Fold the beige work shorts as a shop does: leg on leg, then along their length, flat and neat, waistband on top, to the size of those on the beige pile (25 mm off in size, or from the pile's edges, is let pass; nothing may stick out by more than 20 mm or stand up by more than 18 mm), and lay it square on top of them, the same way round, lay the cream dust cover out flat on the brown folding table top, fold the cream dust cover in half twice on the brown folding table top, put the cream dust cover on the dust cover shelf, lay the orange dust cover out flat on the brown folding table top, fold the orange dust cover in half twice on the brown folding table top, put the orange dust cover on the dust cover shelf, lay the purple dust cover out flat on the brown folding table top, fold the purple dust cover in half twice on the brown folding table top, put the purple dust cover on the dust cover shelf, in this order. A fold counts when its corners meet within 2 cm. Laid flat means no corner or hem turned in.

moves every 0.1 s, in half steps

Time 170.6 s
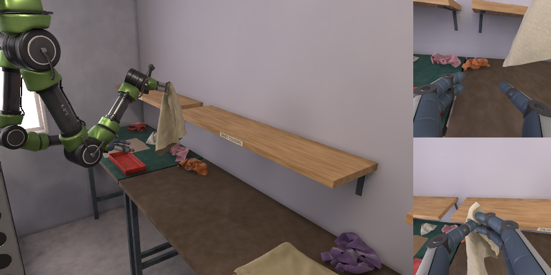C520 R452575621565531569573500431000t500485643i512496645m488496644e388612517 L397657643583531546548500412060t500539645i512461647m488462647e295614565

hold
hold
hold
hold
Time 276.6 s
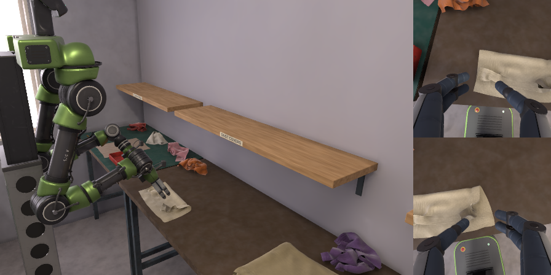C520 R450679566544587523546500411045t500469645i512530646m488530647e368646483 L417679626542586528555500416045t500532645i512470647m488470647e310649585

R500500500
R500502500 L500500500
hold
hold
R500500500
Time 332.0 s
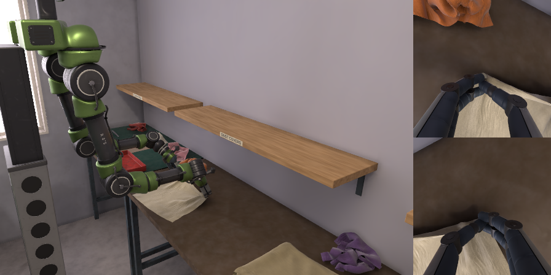C520 R499697595531590531539518410000t500499645i512502646m488505647e415640515 L461697653541590516567482428000t500503643i512495647m488499644e354640607

R544512523492492520500 L537514530483508515500
R544512520494492522500 L535512531483508515500
R541510519494492522500 L534510530482508513500
R540510518495492521500 L534510530482508513500
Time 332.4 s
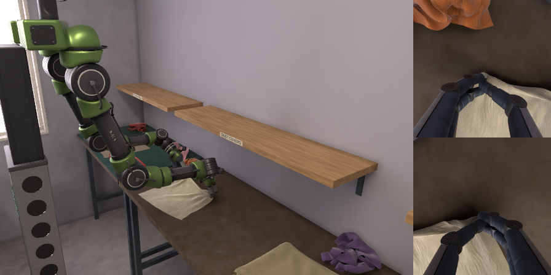C520 R505700599519594529541520411000t500499645i512502646m488505647e427636522 L467700657534594506566481427000t500503643i512495647m488499644e365636616

R538510519494494519500 L533510528485506513500
R529506513495496514500 L525506521490504510500
R517502507
hold
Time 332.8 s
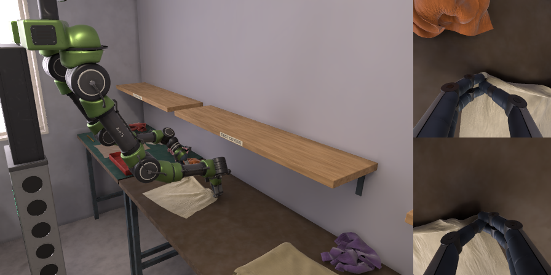C520 R510701601511596527541521411000t500499645i512502646m488505647e438631527 L471701660529596499565480427000t500503643i512495647m488499644e374632623

L497498500
hold
hold
hold
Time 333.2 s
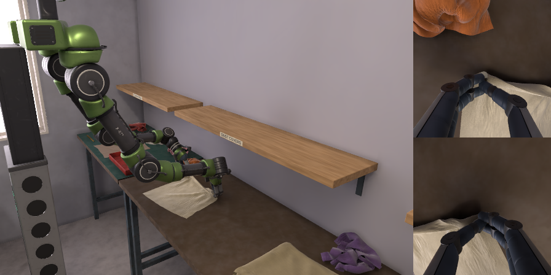C520 R510701601511596527541521411000t500499645i512502646m488505647e438631528 L471701660529596500565480427000t500503643i512496647m488499644e375631623

R502498499500498503500 L501498502498500501500
R502496499t500515490i500490494m500487493 L500496503497502502500
R502494499498498504500t500493498i500509499m500506498 L500494503495502504500
R500494497498500504500t500477501i500523501m500520500 L500496503496502505500i500520489
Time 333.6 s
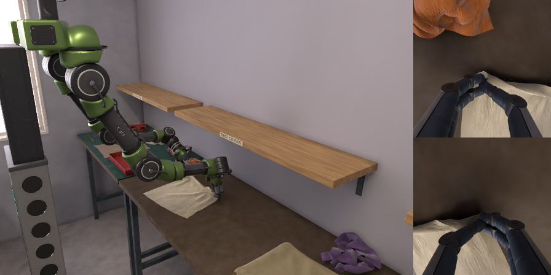C520 R510701601509596527542521412000t500496643i512505645m488506645e439631528 L471701661528596498565479427000t500503643i512495647m488499644e376631624

R503488490497500502500t500472502i500528502m500527501 L500502503496502505500
R505480484496500498500t500473502i500523502m500525501 L499510506495502506500
R508474477495500494500t500484500i500513500m500514500 L501514509495502506500
R507472473494500492500t500493500 L503516510495502506500
